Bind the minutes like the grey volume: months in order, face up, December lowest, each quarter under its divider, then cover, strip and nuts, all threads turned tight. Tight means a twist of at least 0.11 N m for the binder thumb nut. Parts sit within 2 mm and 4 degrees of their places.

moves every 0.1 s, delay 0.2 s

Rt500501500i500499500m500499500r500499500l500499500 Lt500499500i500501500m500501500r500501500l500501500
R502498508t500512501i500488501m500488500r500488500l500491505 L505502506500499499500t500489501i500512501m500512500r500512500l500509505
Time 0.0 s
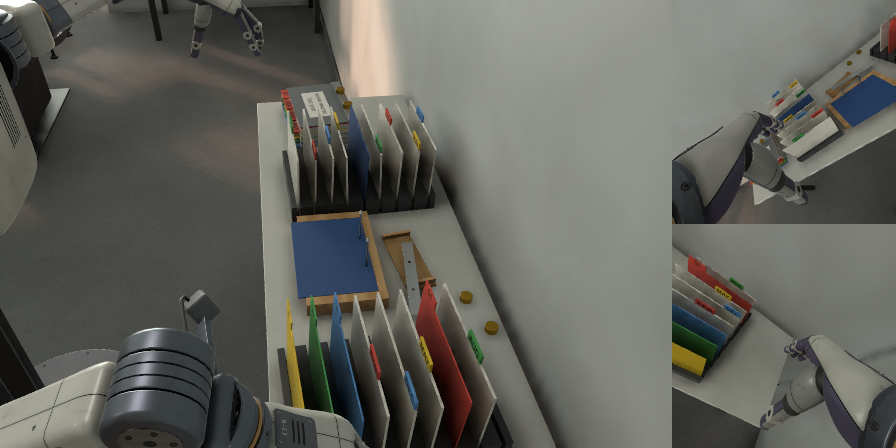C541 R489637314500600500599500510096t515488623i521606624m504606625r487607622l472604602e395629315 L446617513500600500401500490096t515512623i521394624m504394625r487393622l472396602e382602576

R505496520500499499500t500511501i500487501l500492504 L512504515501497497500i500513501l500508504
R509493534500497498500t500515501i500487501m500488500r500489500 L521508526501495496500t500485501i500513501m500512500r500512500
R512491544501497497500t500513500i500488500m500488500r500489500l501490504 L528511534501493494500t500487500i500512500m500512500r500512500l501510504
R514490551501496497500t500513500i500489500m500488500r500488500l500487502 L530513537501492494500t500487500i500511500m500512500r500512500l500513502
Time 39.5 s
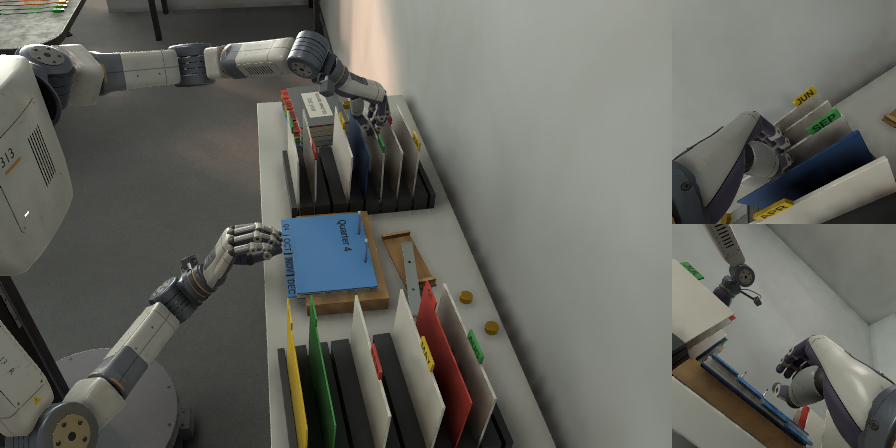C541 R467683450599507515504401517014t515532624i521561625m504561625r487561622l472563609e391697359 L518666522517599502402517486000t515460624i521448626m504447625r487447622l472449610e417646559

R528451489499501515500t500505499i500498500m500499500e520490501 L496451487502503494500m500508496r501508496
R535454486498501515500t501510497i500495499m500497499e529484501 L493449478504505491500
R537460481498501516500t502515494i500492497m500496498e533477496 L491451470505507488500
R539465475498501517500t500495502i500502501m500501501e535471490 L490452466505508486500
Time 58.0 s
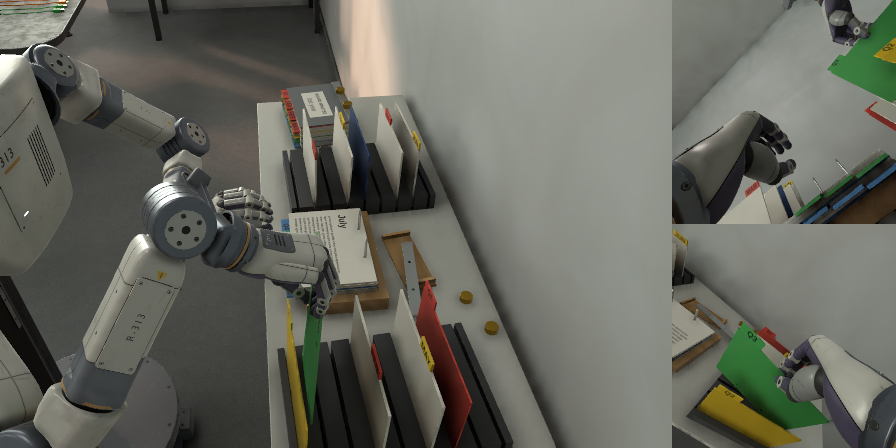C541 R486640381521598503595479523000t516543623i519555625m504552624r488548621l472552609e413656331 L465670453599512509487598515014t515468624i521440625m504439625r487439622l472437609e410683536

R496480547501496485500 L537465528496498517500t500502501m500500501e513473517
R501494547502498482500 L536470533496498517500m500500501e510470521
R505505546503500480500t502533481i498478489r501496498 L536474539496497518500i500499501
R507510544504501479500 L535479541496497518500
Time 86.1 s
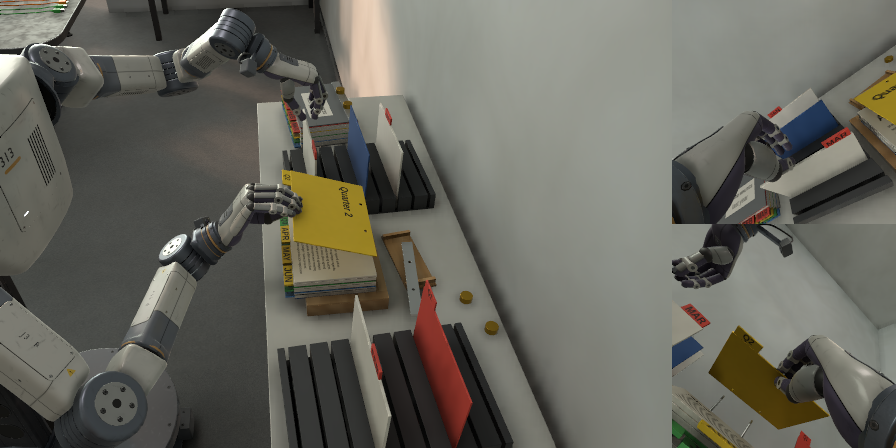C541 R478665452599505512503402520000t516541623i521553625m504551624r488549621l473550610e413681359 L484654517518598502403518486010t515465625i521441626m504440625r488440621l473438609e404655566

R499511500 L500502500
R500506500 L500510500
R500506500 L500520500
R500506500 L500525501
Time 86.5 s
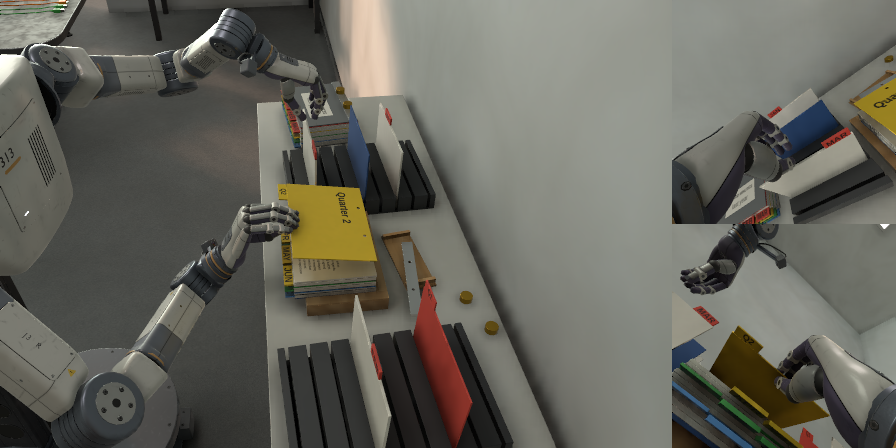C541 R477671452599495514493402516000t516541623i521553625m504551624r488549621l473550610e412683361 L484654517518598502403518486010t515465625i521441626m504440625r488440621l473438609e404655566

R500505501499500502500t501533481m501492495r500498499 L500524501e488504504
R500504500499500503500 L500520500
R500504498500500503500 L500516500t500494500i500506500m500505500r500504500l500505500
R501505498500500503500 L499509500
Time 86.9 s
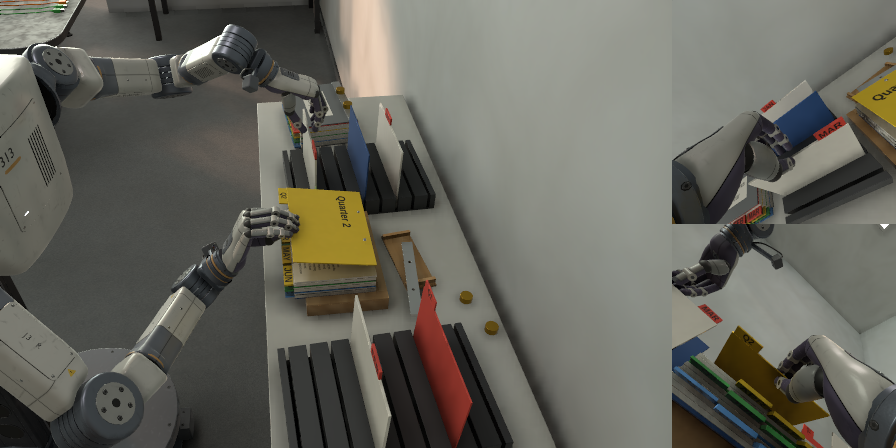C541 R477673452599496514494402517000t516541623i521553625m505551624r488549621l473550610e412683361 L484662517518598502403518486010t515465625i521441626m504440625r488440621l473438609e400657567

R501504500499500504500 Lt500494500i500507500m500505500r500504500l500506500
R500502501 Lt500499499i500503499m500505500r500504500l500506500
Lt501491497i500506498m500502499r500508500l500507500
Lt503476490i499514494m501505497
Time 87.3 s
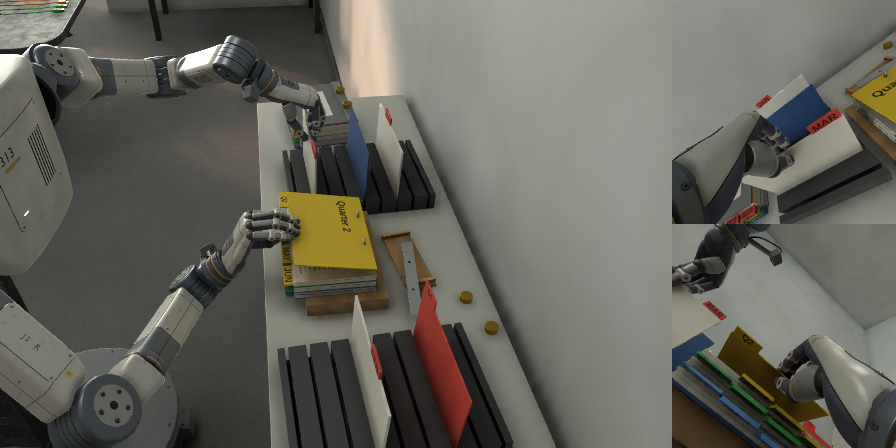C541 R477675451599501514498401517000t516541623i521553625m506552624r487550621l473550610e411683360 L483667517518598502403518486002t515462625i521445627m504444626r488443621l473443609e398658567

Lt505461480i499518491m501507496r500505500
Lt506457476i498519490m501508496r501505498
R500500500500500501500t500518493i499487495m499496498r500498499e503498500 Lt506457476i499520490m500509496r501507497l500501500
R500499500t499500500i500499500m500499500r500499500 Lt506459477i500522489m500509495r502509496l501503499
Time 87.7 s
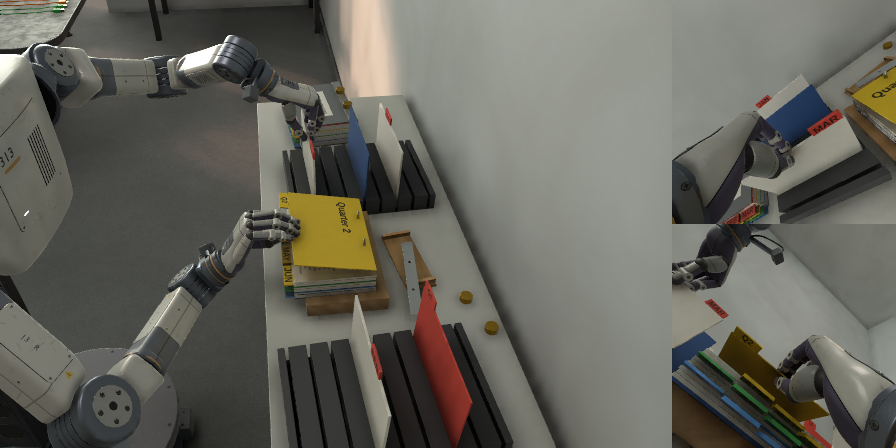C541 R477676452599502514499402517000t516541623i521553625m506552624r487550621l473550610e411684360 L483667517517598503403518486000t515462625i520449626m505448624r487448623l473450610e398658567

Rt500498500i500502500m500502500r500502500l500502500 Lm500510495l500503499
R500500500t500497500i500504500m501504500r500505500l500505500
R500501500t500495500i500508500m500507500r500511500l499511500
R500501500500500499500t499494500i500507500m499507501r500509500l500511500
